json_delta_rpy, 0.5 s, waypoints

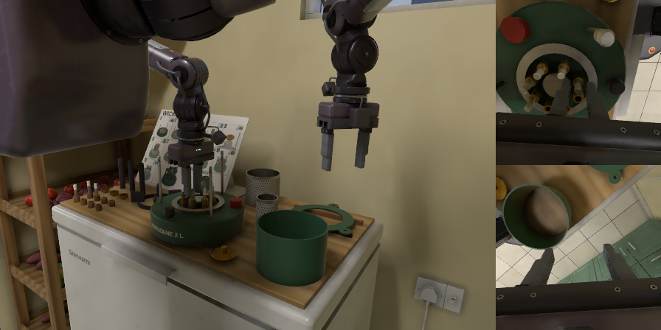R 456 -325 242, 0 0 -100, 74 -68 0, 69. L 437 38 129, 0 1 -100, -98 21 0, 22. Base. Camera -220 -451 407, 86 44 -25, 46 -89 2

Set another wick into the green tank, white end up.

{"right": {"position": {"x": 0.0, "y": 0.0, "z": 0.1}}, "left": {"position": {"x": 25.3, "y": 40.0, "z": 46.6}, "rotation": {"roll": 0.0, "pitch": -0.1, "yaw": 1.7}}, "base": {"forward": -0.1, "left": 0.1, "turn_left": 0.0}}
